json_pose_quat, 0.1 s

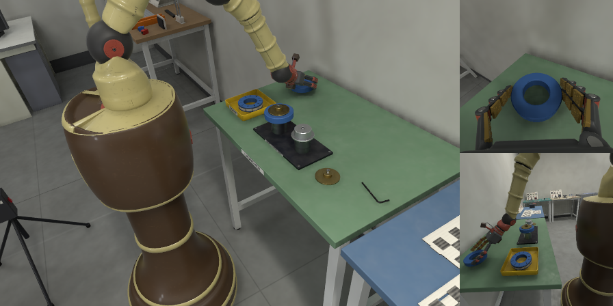R 750 320 41, 55 62 -56, 75 -66 1, 107. Base. Camera 220 -1014 782, 9 78 -62, 97 -20 -11
{"arm": {"position": [0.750, 0.320, 0.041], "rotation": [0.190, -0.806, -0.365, -0.427], "gripper": 0.107}, "base": [0.000, 0.000, 0.000]}

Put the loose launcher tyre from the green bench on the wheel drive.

{"arm": {"position": [0.750, 0.319, 0.103], "rotation": [0.192, -0.805, -0.365, -0.427], "gripper": 0.100}}
